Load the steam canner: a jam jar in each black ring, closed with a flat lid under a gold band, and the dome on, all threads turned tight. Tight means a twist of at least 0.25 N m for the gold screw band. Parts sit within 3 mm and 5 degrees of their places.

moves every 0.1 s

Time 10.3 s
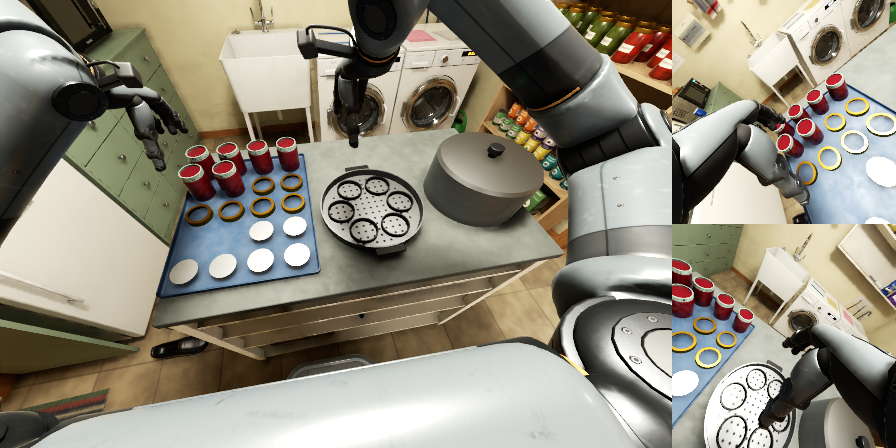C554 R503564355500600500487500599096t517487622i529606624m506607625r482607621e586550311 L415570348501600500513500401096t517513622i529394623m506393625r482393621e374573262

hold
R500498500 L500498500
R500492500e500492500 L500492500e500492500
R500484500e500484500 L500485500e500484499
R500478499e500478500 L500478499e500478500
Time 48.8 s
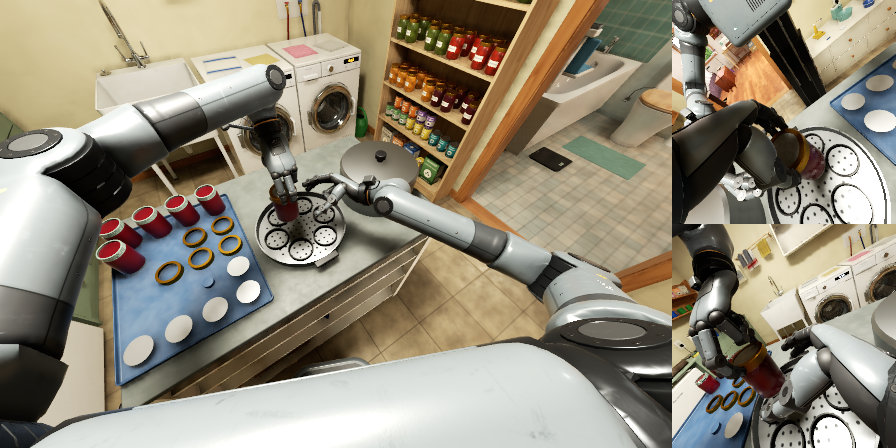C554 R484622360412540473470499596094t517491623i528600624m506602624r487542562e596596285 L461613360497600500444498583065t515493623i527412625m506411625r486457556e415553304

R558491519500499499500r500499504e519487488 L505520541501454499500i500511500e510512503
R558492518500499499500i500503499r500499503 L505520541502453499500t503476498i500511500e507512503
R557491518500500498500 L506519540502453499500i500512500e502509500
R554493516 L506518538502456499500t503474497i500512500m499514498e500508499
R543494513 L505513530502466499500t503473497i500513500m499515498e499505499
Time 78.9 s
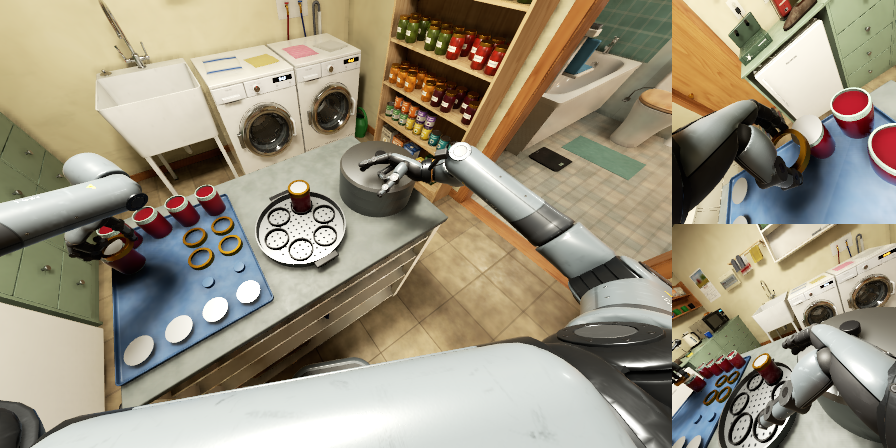C554 R523616372414542473470500595096t517487622i529604624m506607624r487540567e604590279 L350630330501600501581499559065t516494624i527414625m506412625r487459558e369552257

L460497510499479500500
L474498506500487501500
L489499502
L498499500500499501500
Lt503470496i499515499m500516497r500499500
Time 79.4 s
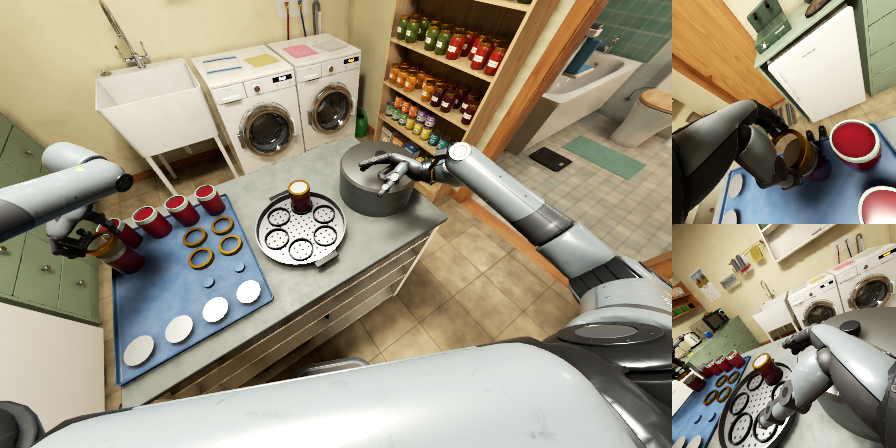C554 R523616372414542472470500595096t517487622i529604624m506607624r487540567e604590279 L340630332500600500570500572065t516494624i527414625m506412625r487458556e372556264

hold
hold
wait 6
L500500500
hold
hold
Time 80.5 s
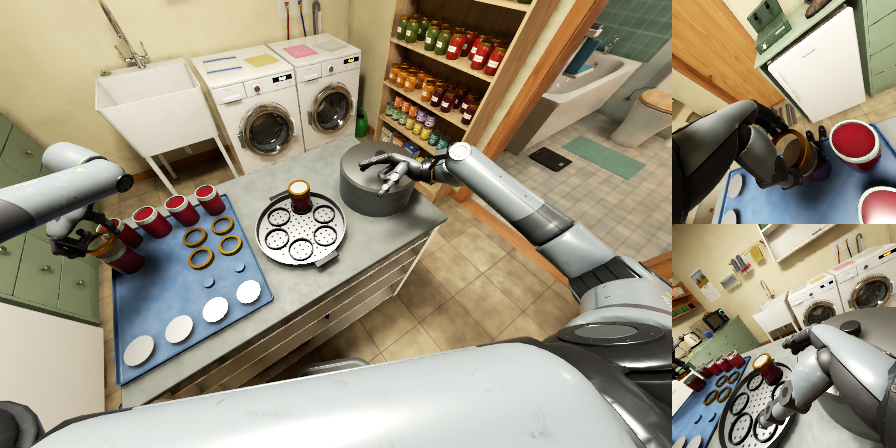C554 R523616372414542472470500595096t517487622i529604624m506607624r487540567e604590279 L340630332500600500570500572065t517494624i527414625m506412625r486457556e372556264

L499511499
L498520499501500501500
L498519499
L499513500
L500509500
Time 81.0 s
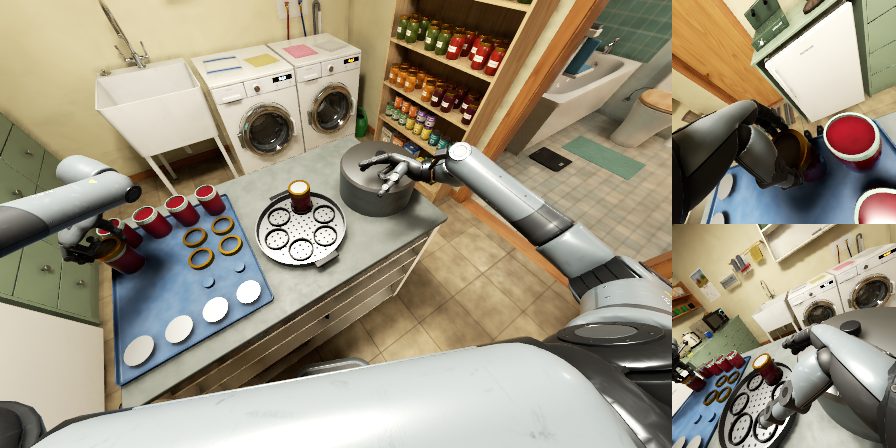C554 R523616372414542472470500595096t517487622i529604624m506607624r487540567e604590279 L340638332499600501570500572065t517494624i527414625m506412625r486457556e373559265

L500507500
hold
hold
hold
Lt502471497i499513499m500515498
L500503500500505499500e499494497
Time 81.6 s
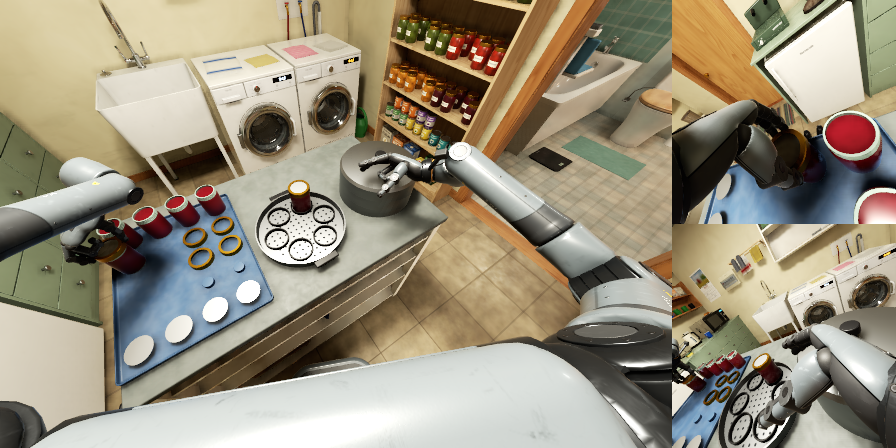C554 R523616372414542472470500595096t517487622i529604624m506607624r487540567e604590279 L340638332499600501570500571065t517494624i527414625m506412624r486457556e372559265

L500503500500513500500
L500503500500522500500
L500503500500531499500
L500503500499539499500t502472497m500514498
L500503500499544500500
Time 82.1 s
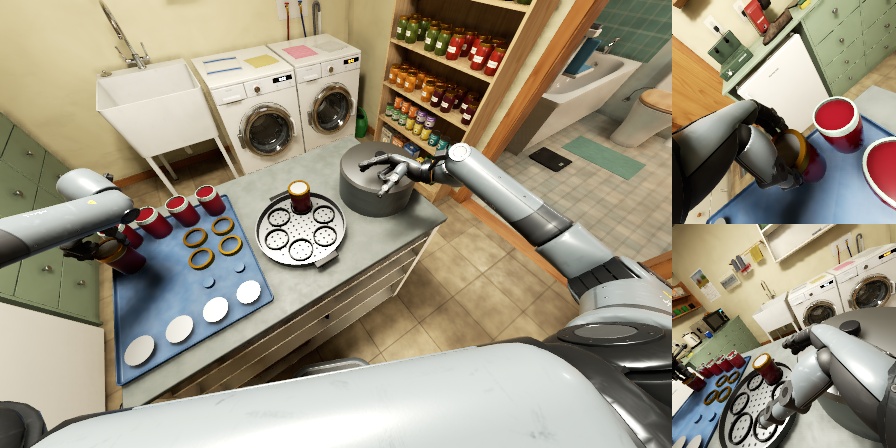C554 R523617372414542472469500595096t517487622i529604624m506607624r487540567e604591279 L340639333499600501594500533065t517494624i527414625m506412625r486457556e369555256

L500503500500548500500
L500503500500549499500
L500503500499549499500
L500503499499549500500
L500503499500549500500
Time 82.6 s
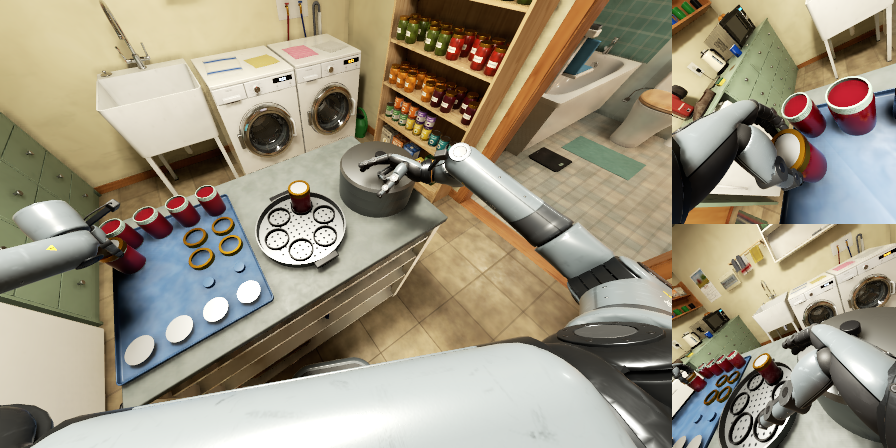C554 R523617372414542472469500595096t517487622i529604624m506607624r487540567e604591279 L340639333499600500585501447065t517494624i527414625m506412625r486457556e366546240

L500503499500549499500
L500503499500541499500
L500503499500529500500
L500503499499520500500
L500503499499517499500e501496506
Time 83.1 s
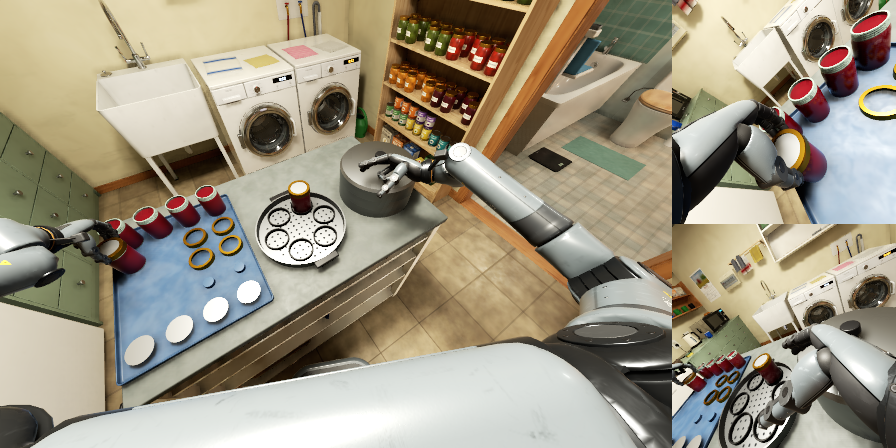C554 R523617372414542473470500595096t517487622i529604624m506607624r487540567e604591279 L340639332499600501535501406065t517494624i527414625m506412625r486457556e367543236

L500503499499517499500
L499503499499517500500
L499503499499517501500
L500503499499517500500
L500503500499518500500
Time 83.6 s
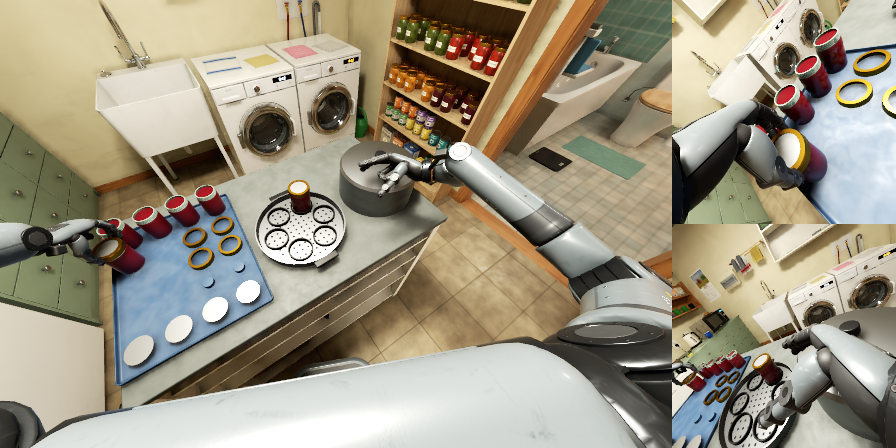C554 R523616372414542473470500595096t517487622i529604624m506607624r487540567e604590279 L340639332499600501505501400065t517494624i527414625m506412625r486457556e367541239

L500503500499519500500
L501503500499519499500e498515504
L501503500498523499500
L500504499498534500500
L500503499499544500500
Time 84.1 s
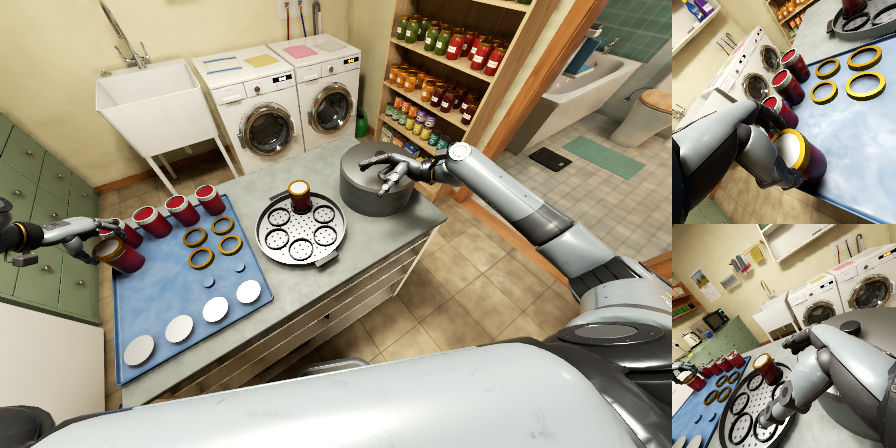C554 R523616372414542473470500595096t517487622i529604624m506607624r487540567e604590279 L340639333499600501461500408065t517494624i527414624m506412624r486457556e366549243

L501504499499549499500
L501504499498545499500
L501503499498534500500
L502503499498522500500
L501503499498511501500
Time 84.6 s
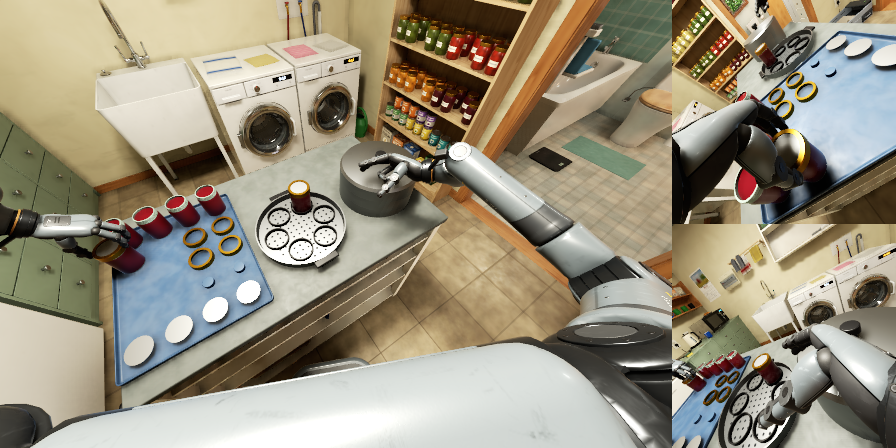C554 R523616372414542473470500595096t517487622i529604624m506607624r487540567e604590279 L340639332500600501411501454065t517494624i527414624m506412624r486457556e372563262

hold
hold
L500504498499500500500
hold
L501503499
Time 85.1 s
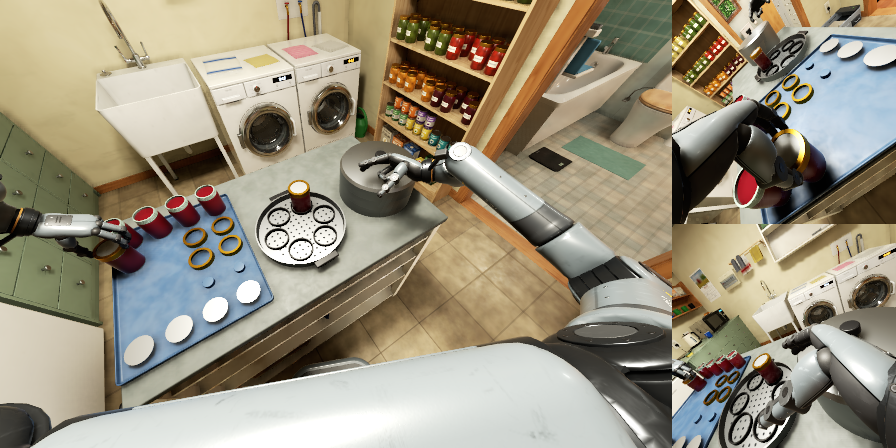C554 R523616372414542472470500595096t517487622i529604624m506607624r487540567e604590279 L340639332500600501410500456065t516494624i527414624m506412624r486457556e372563264

L508497502499496500500
L520489504500491500500
L534483506500485500500
L544480507500480501500
L553480508501477500500
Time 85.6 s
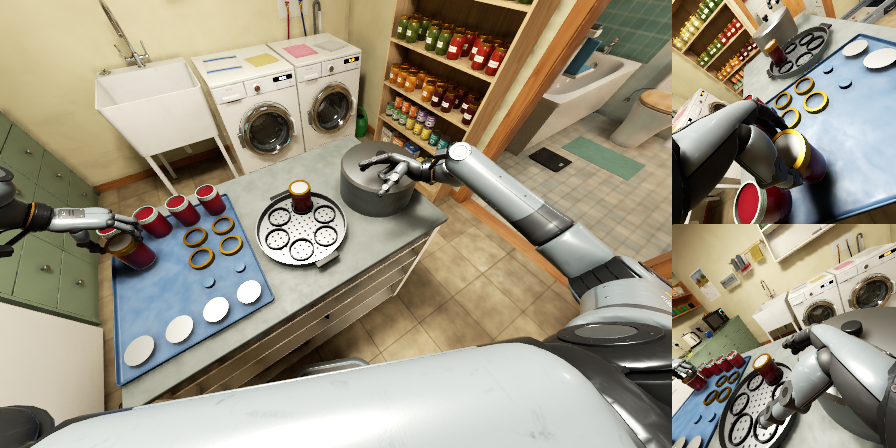C554 R523616372414542472469500595096t517487622i529605624m506607624r487540567e605590279 L353634334499600499421499438065t516494624i527414625m506412625r486457556e368553248

L557481510501475500500
L557483511501474500500
L551486510501476500500
L545487509501479499500
R499500499 L542487508501482499500
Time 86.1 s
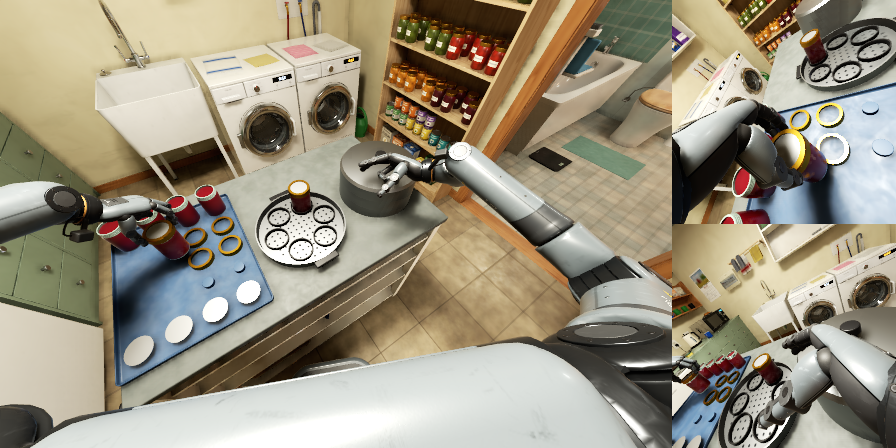C554 R523616372414542472469500595096t517487622i529604624m506607624r487540567e604590279 L381627338499600499456498410065t516494624i527414625m506412625r486457556e367541237

R491501496 L542488508501482500500
R482502493 L541488508501481500500
R476503491 L542488508501481500500
R469504489 L548487509501478500500
R461505486 L557486511501474500500
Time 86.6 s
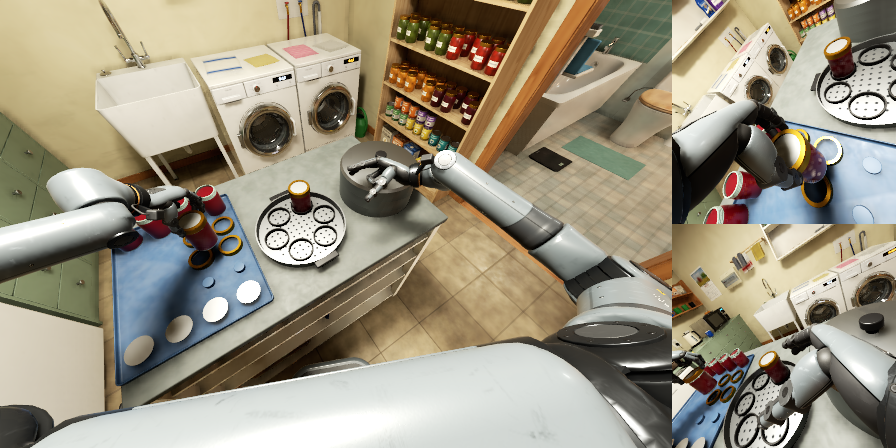C554 R513618368414542472469500595096t517487622i529605624m506607624r487540567e603591279 L404621342499600498490498400065t516494624i527414625m506412625r486457556e367544240

R456506485 L562484513502472500500
R456507485 L562483513502471500500
R456506485 L562483513501471500500e520535565
R456506485 L563483512500471500500e532528573
R456506485 L562483512500472500500e543520573
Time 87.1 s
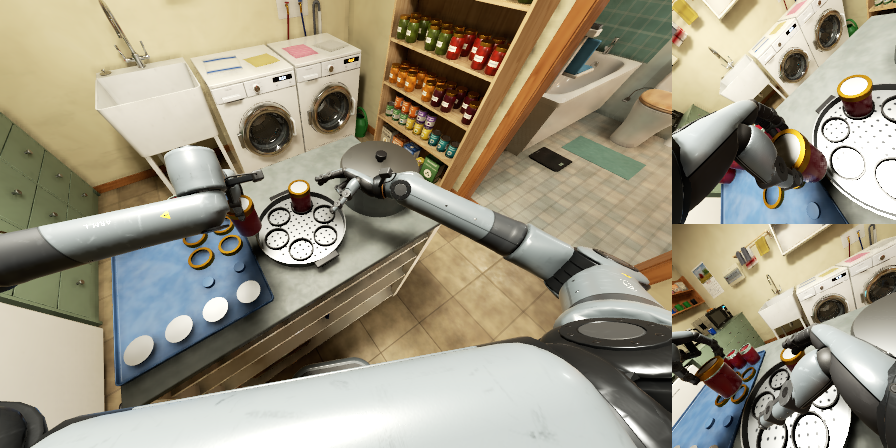C554 R488621361414542472469500595096t517487622i529605624m506607624r487540567e598593285 L438613348501600500543500410065t516494624i527414625m506412625r486457556e375561269

R457506484 L561484511500473500500e551512568
R462504485e478521502 L550487508500478501500e548502553
R470504488e480521499 L536490505500484501500e537494536
R482501493e486514498 L518494503500491500500e521492519
R493501497e494507498 L505497500e507496506
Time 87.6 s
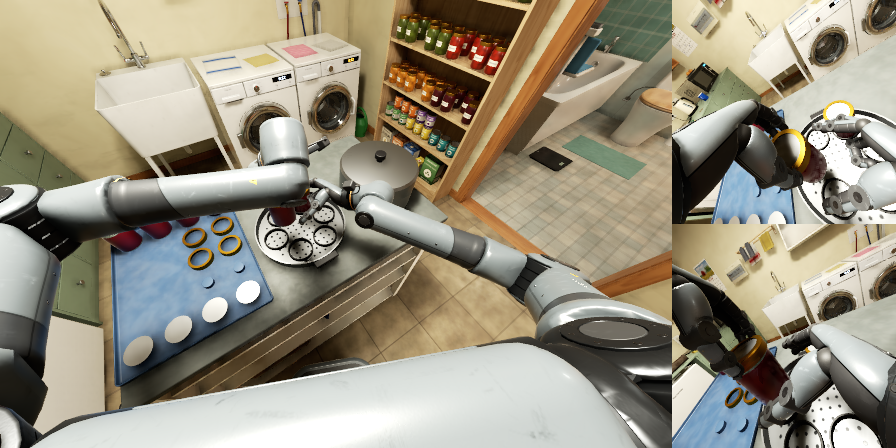C554 R470624355414542472469500595096t517487622i529605624m506607624r487540567e587602286 L460608352500600500572500430065t516494624i527414625m506412625r486457556e396563293

Re499501499 L500498499e501498501
hold
hold
hold
hold
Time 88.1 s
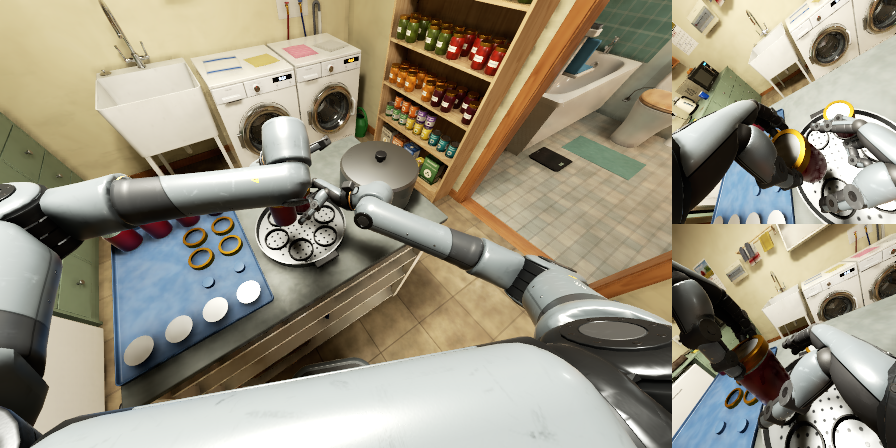C554 R470624355414542472469500595096t517487622i529605624m506607624r487540567e587603286 L461608352500600500572500430065t516494624i527414625m506412625r486457556e396563293

hold
hold
hold
R487501495t500511502i500497501m500496500
R474502491t500516502i499491501m500490500
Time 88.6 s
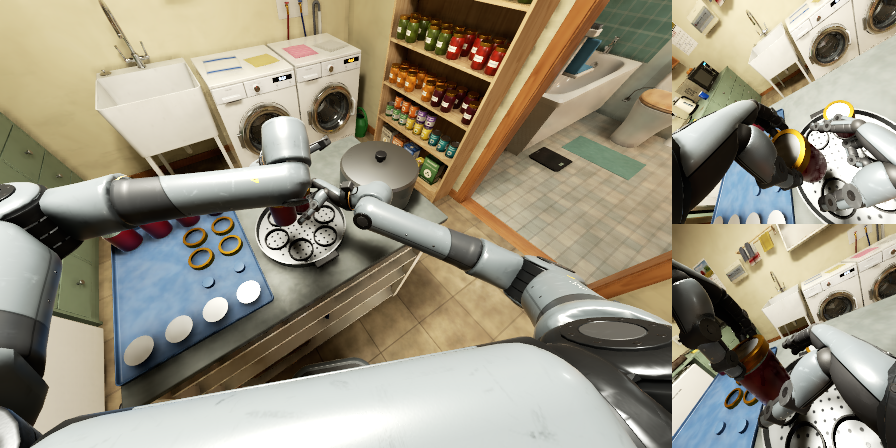C554 R468624354414542472469500595096t517489622i529604624m506606624r487540567e586604286 L461608352500600500572500430065t516494624i527414625m506412625r486457556e396563293

R473503491t500517501i499489500m500487500
R480502493500500499500t500513500i499490499m500487500
R490501496t500512500i499491499m500488500
R498500499t500505500i499488500m500488500
Rt500509500i500499500m500500501
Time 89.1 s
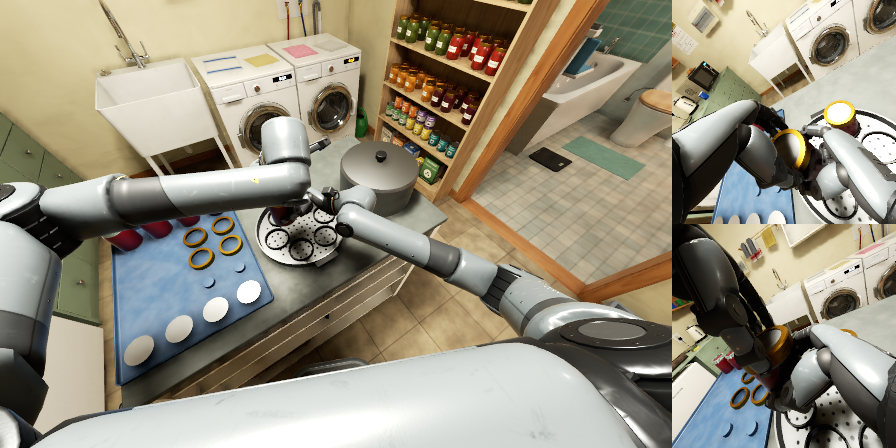C554 R459625352414543472469500595062t517507623i527586624m506587624r487540567e579610286 L460608352500600500572500430065t516494624i527414625m506412625r486457556e396563293

Rt500520499i500498501m500498500r500500498
Rt501532495i500493500m500492498r500500497
Rt503536492i499486499m500485497r500500497
Ri499485499r500500497 Lt503472497i499514500m499516498
Rt503533493r500500497
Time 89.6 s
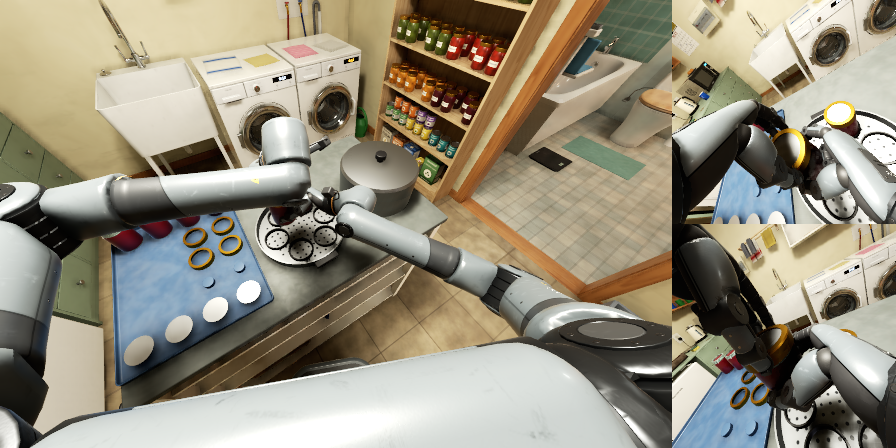C554 R459625352414543472469500595059t517512623i527586625m506588624r487541563e579610285 L460608352500600501572501430065t517493624i527413625m506411625r486457556e396563293

Rr500500497
Rr500500497 Lt502470496i499516499m499517497
Rt503531494i499487500m500486498 L500499499499501500500t502469496i499517499m499518497
Rt503530494i499488500r500501497 L500499499499509500500i499517499
Rt503529494m500487498 L501498498499518500500i499517499
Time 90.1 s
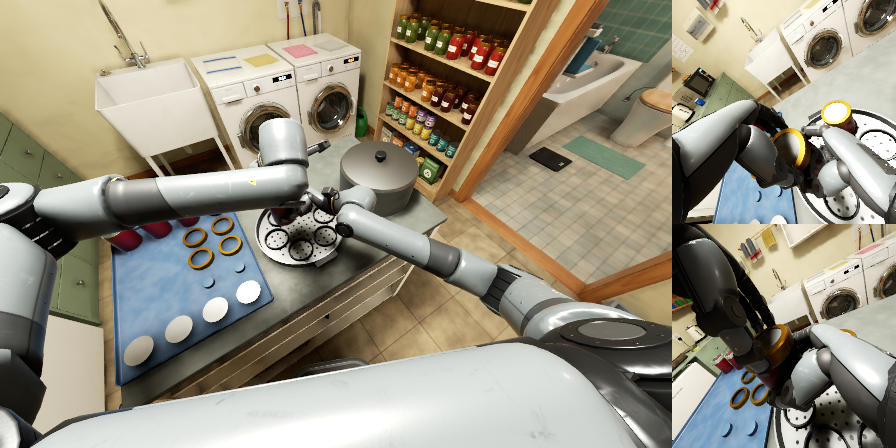C554 R459625352414543472469500595059t517512624i527586625m506588624r487541558e578610285 L460608352499600500565501424065t518493624i527413625m506411625r486457556e395562292

Rr500501498 L500498498500527500500i499517499
Rt503530494m500486498r500501498 L500499498500534500500
L500499498500540501500e473490474
L500499498500544501500
R500499500 L499499498499545501500
